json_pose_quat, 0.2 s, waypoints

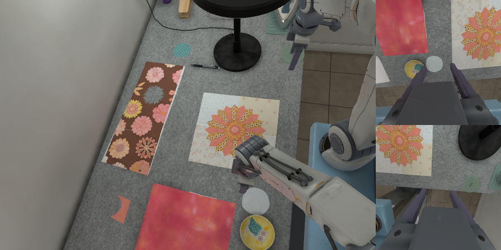R 453 -469 217, 5 0 -100, -1 -100 0, 62. L 553 -37 179, 6 0 -100, -1 -100 0, 62. Camera 544 154 984, 24 -38 -89, -96 -23 -17
{"right": {"position": [0.453, -0.469, 0.217], "rotation": [0.000, 1.000, -0.004, 0.023], "gripper": 0.062}, "left": {"position": [0.553, -0.037, 0.179], "rotation": [0.001, -1.000, 0.003, -0.030], "gripper": 0.062}}

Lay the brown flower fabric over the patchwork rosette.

{"right": {"position": [0.524, -0.472, 0.192], "rotation": [0.003, 0.998, -0.008, 0.054], "gripper": 0.057}, "left": {"position": [0.612, -0.051, 0.165], "rotation": [-0.001, -0.998, 0.007, -0.067], "gripper": 0.057}}
